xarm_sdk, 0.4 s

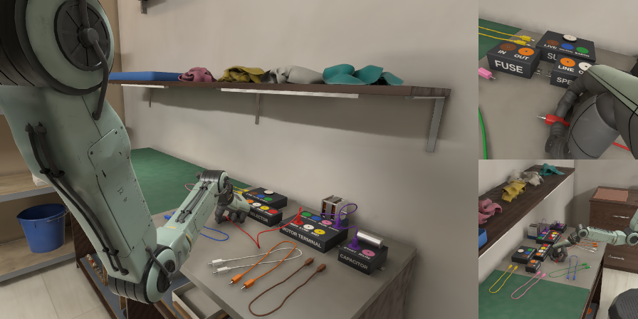R 717 110 -3, 19 36 -91, 89 -46 0, 0, tips 23 41 128, 26 67 130, 8 53 83, -13 49 74. Base. Camera -123 -340 468, 87 42 -25, 45 -89 3
arm.set_servo_cartesian([717.0, 109.8, -3.2, 179.8, -24.0, 62.8])
arm.set_gripper_position(0)
arm.move_thumb(23.1, 41.0, 127.5)
arm.move_index(25.9, 66.9, 130.4)
arm.move_middle(8.2, 52.7, 82.6)
arm.move_ring(-13.3, 48.5, 74.2)
base.move(0.0, 0.0, 0.0)

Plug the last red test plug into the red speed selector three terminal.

arm.set_servo_cartesian([718.0, 108.2, 2.6, 179.7, -23.2, 63.1])
arm.move_thumb(24.1, 53.0, 123.0)
arm.move_index(26.9, 54.9, 123.9)
arm.move_middle(8.2, 53.2, 77.3)
arm.move_ring(-13.3, 49.6, 69.4)
